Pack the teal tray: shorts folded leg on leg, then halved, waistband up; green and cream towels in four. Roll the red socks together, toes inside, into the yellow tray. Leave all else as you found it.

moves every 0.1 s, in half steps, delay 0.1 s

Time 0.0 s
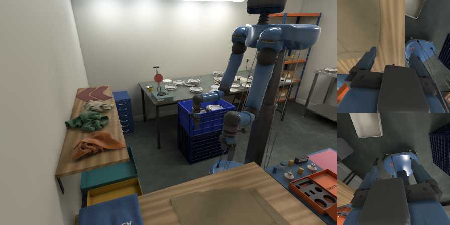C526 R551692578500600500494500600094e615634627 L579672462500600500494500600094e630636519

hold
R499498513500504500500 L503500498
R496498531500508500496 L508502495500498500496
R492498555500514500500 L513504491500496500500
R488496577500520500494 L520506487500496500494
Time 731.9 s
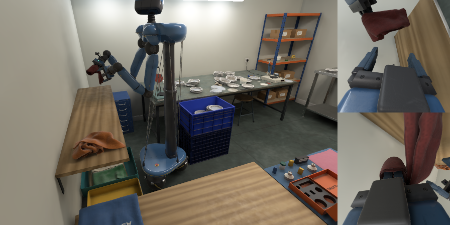C526 R323596661452553430588536467008e399626719 L353600639422541548535591479086e452634624

hold
hold
hold
hold
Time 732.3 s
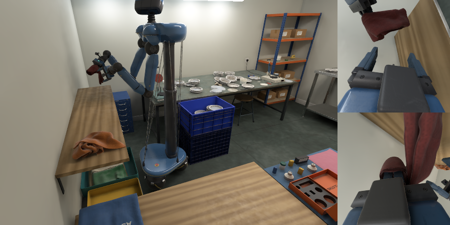C526 R323596661452553430588536467008e399626719 L353600639422541548535591479086e452634624

hold
hold
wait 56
R500500496497500495500 L502498499500496500500
R499502491495500489500 L502498496499490503500
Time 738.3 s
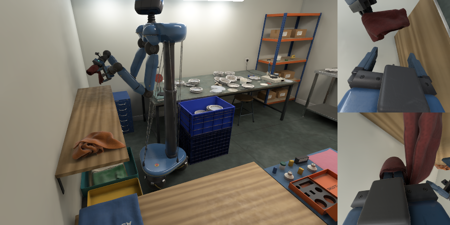C526 R323596661452553430588536467008e399626719 L353600639422541548535591479086e452634624

R498504489491498482500 L504498495502486506500
R497506485488498477500 L506498494503482508500
R498504482488498477500 L505500492503480508500
R498504482488498477500 L505500492502480506500
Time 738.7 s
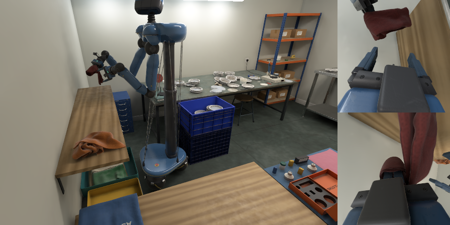C526 R323597659460554426592522466008e397625718 L353600638416538540534593484086e457635626

R498504482487498475500 L503498493502482506500
R498504482487498475500 L501498494503480508500
R498504482486498478500 L501498494503480508500
R498504482486498478500 L501498494503480508500
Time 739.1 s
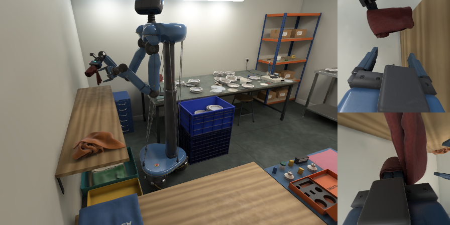C526 R322598655471553421594502467008e393623718 L354600636409532527531595490086e465635628

R498504482489496476500 L501498494502482506500
R498504482491496475500 L502498496502482506500
R498504482491496475500 L500500496502482506500
R500504481492494477500 L498500497500484504500
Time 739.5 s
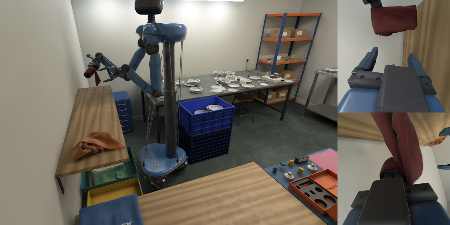C526 R322599651482551416594482470008e390621717 L354599635405527514527596496086e471635628

R500504481494492475500 L498500497500484504500
R500504481493494474500 L499500498500484504500
R501502483494494475500 L499498498499484506500
R501502483494492475500 L499498498498484504500
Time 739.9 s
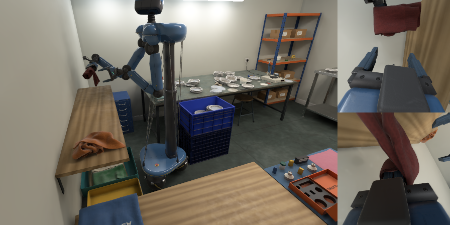C526 R322600646496548412589463475008e386619716 L354599634403524502524597499086e473635627

R500502481494492475500 L499500498500484504500
R500504481494494475500 L499500498500484504500
R500502478494494475500 L499498498500484504500
R501502480494494475500 L498498501500486504500
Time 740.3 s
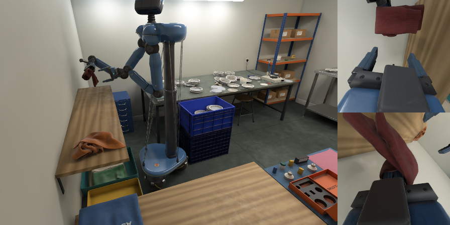C526 R322601642510544410582446482008e382616715 L353599634403520490520598501086e473635626

R500500486494494480500 L498498501499488503500
R501500490496496486500 L498498501499492503500
R501500494497498492500 L500498500499496503500
hold
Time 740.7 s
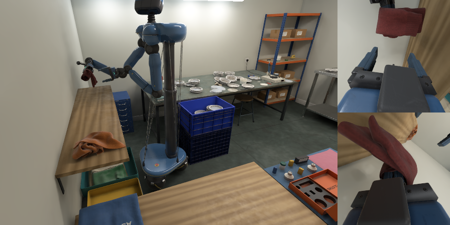C526 R322601639520538410573433488008e379613713 L353599634403518481517598503086e472635626

hold
hold
hold
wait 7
L494500506504500500500
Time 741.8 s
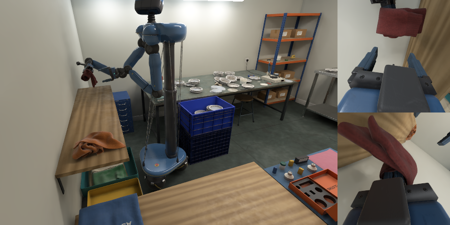C526 R322601638520537409573432488008e379613713 L353599634403517481517599503086e472635626

L488498510508498502500
L484496515512498504500
L479496518515500505500
L475496516518500505500
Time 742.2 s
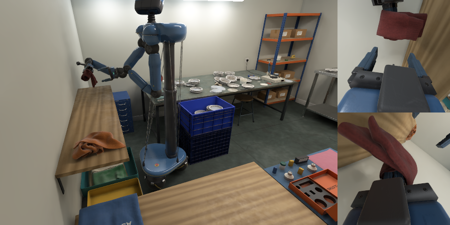C526 R322601638520537409573432488008e379613713 L351599636403517481515598509086e469635626

L475496516519498504497
L474498515519498504500
L471498514518498505500
L471498514519498507497
